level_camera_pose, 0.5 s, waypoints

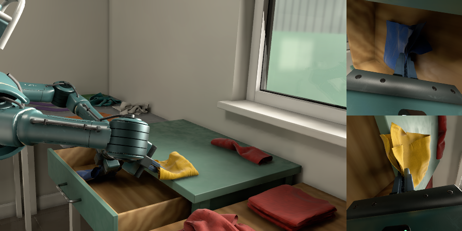R -23 457 1113, 67 59 45, 48 -81 33, 3. L -254 557 1318, -34 79 50, 45 61 -65, 3. Base. Camera 1291, 1 24 97, 100 -4 0
R494614528567559545548419533003 L437639579466579550545561435003 B500500500

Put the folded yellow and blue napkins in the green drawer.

R494614528567559545549419534000 L437641579465579551545562435000
